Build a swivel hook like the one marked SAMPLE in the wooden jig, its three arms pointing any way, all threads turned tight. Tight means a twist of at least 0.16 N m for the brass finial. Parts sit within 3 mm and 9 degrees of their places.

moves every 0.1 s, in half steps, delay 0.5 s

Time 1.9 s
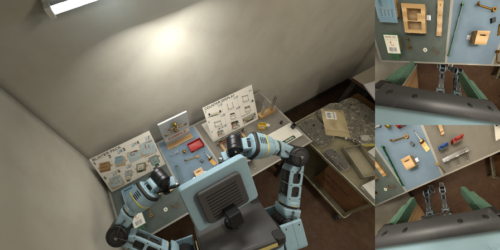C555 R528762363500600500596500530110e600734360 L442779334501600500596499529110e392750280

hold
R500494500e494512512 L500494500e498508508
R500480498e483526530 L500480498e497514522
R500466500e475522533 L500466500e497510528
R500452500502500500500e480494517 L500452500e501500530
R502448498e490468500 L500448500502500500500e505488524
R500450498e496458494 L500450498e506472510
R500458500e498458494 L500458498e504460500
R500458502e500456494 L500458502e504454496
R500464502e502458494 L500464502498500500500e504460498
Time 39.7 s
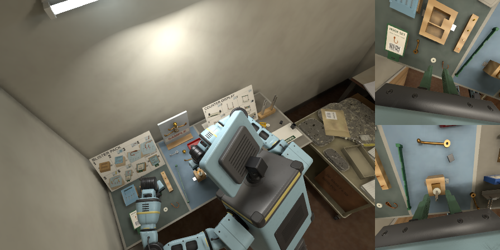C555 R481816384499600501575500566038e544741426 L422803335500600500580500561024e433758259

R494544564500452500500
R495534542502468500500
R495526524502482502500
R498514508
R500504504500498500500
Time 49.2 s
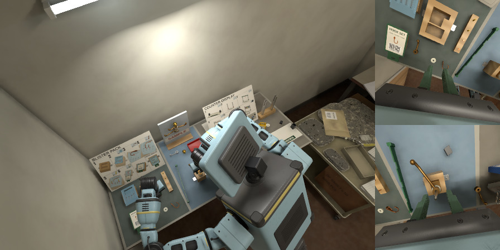C555 R486813377499600501589501545044e544736424 L422803335500600500580500561024e433758259

R604506577498530498500e621498549
R606506579500530498500e627500539
R606504577500528498500e631510530
R606506577500528498500e643540530
R606506577500530498500
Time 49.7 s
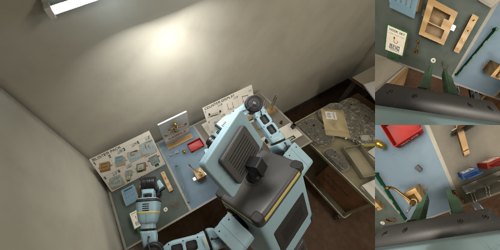C555 R514811399498600501598501518044e571731441 L422803335500600500580500561024e433758259

R606506579500530498500e648564504
R606506579500528498500e646568488
R608506579500530498500
R606506579500530498500
R606506579500530498500
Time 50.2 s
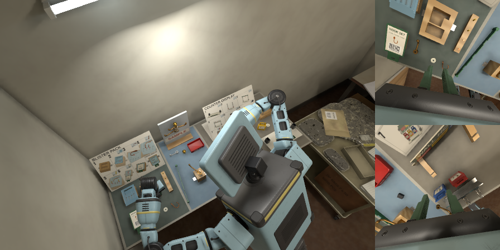C555 R542812420499600500600501492044e608738450 L422803335500600500580500561024e433758259

R608506579502528498500
R608504581502528498500
R606504581500530498500
R608506581500530498500
R608508581500530498500
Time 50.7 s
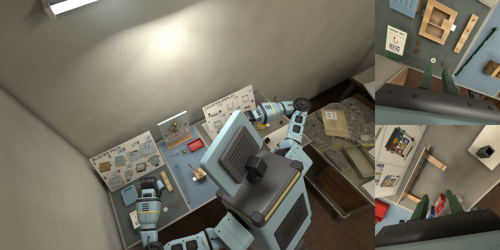C555 R570814441499600500594501465044e645756441 L422803335500600500580500561024e433758259

R608510579500530498500
R604518579500528498500e525524467
R594544571500524498500e517524474
R578568560502522498500
R555580541502516498500
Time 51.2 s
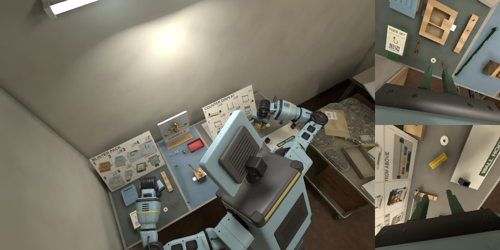C555 R597815463499600500581501441044e664769426 L422803335500600500580500561024e433758259

R529580521
R510558508502502498500
R504536504
R502516502
hold
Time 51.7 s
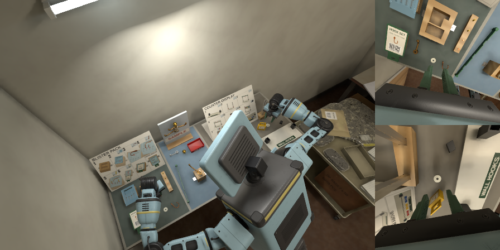C555 R617830478499600500568500427044e669773419 L422803335500600500580500561024e433758259

hold
hold
hold
hold
R498500502
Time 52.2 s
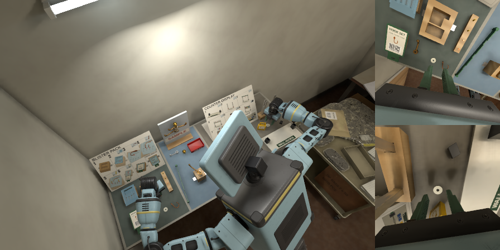C555 R618837478500600500568500427044e668772420 L422803335500600500580500561024e433758259

hold
R500500502
hold
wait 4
R500518498
R500536496498498500500
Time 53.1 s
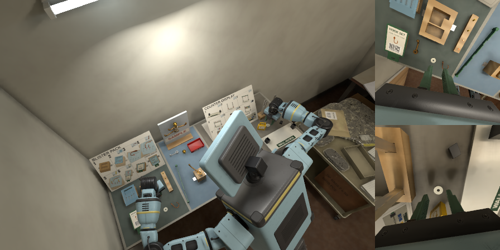C555 R618837479500600500568500427044e668772420 L422803335500600500580500561024e433758259

R502542496
R502538498
R502528500
R500518500
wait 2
R500506498500500500460
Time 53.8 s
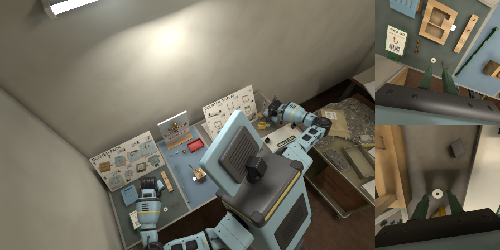C555 R618846478500600499569499427044e667771421 L422803335500600500580500561024e433758259

R500506498500500500460
R500506498498500500464
hold
hold
hold
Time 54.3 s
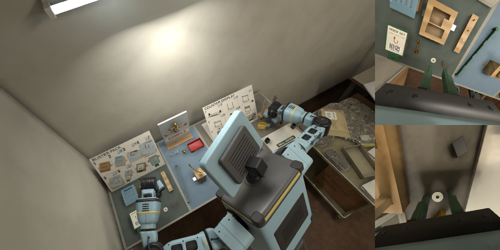C555 R618846478500600500568500427028e667771422 L422803335500600500580500561024e433758259

R500480500
R500452500
R500416502
R498394498
R482388488500496498500
R461402473500490498500
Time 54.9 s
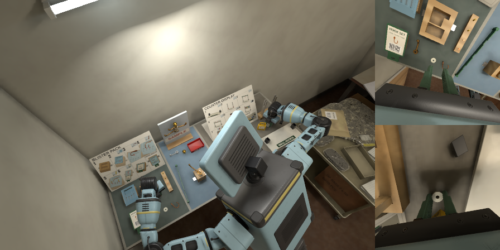C555 R618845478500600500569500427025e667771421 L422803335500600500580500561024e433758259

R431438452500480500500e488498516
R408474435498474500500
R396490429498472500500
R396494425500472500500
R396494425500472502500
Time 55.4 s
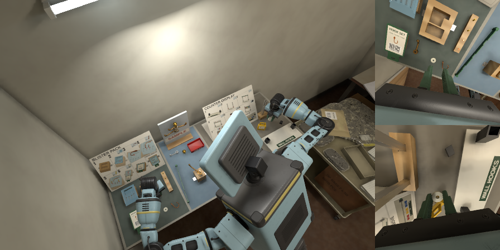C555 R614820475500600500571500430025e669770420 L422803335500600500580500561024e433758259

R396494427498472502500
R394494427498472500500
R394494427500470500500
R394496425500470502500e406458559 Le498500500
R394494425498472502500
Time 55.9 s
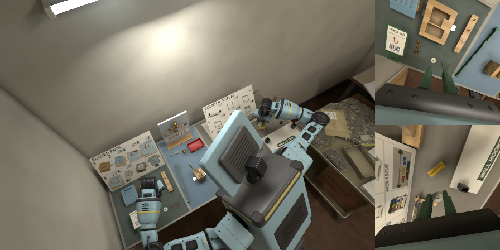C555 R588815456500600501586500450025e661765429 L422803335500600500580500561024e433758259

R396492429500472502500
R394494427500472502500
R396494427498472500500
R394494427498472500500e361466518
R394494427500472502500e362470504
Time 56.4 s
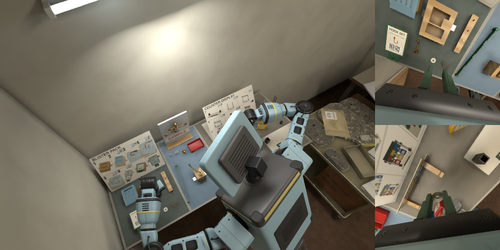C555 R560814436501600500597499474025e637755446 L422803335500600500580500561024e433758259

R394494425500472502500e360478492
R394494427500472502500e364486480
R394492427500470502500e369486468
R394494427500470502500
R394494427500472502500
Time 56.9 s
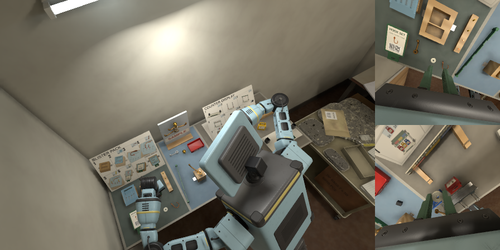C555 R533812416501600500600499500025e600746452 L422803335499600500580500561024e433758259

R396496427500472500500
R398494429500472500500e396500435
R410496438500476502500
R421498446500480502500
R447504465500486502500
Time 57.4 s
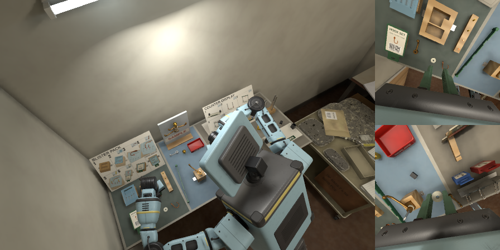C555 R505811395500600500596499527025e565743442 L422803335500600500580500561024e433758259

R470510481500492502500
R488508494
R498504500
hold
hold
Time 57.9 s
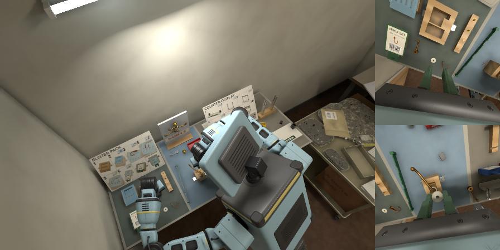C555 R483810379501600500589499546025e543745427 L422803335500600500580500561024e433758259

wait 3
R500502498
R502504494
R502506492
R504506490500498500500
R504506490
R504504492
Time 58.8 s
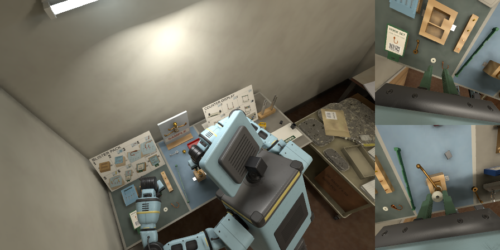C555 R482811378500600500588500547025e542746426 L422803335500600500580500561024e433758259

R502504494
R502504496
R500506498
R500508500
R500510500
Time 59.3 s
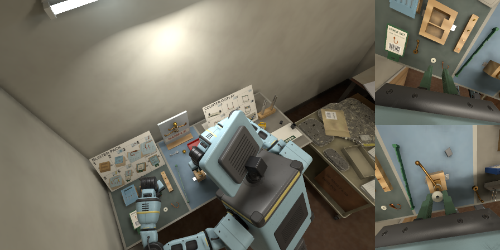C555 R483813376500600500588500548025e541747425 L422803335500600500580500561024e433758259

R500510500
R500510500
R500510500
R500510500
R500510500
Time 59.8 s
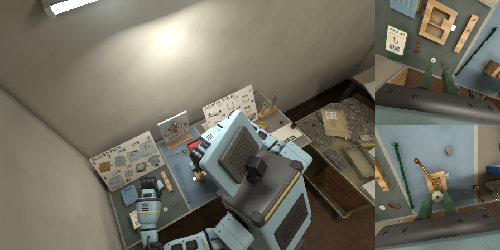C555 R483814375500600500588500548025e541748425 L422803335500600500580500561024e433758259

R500508500
R500506500
hold
R500500500
hold
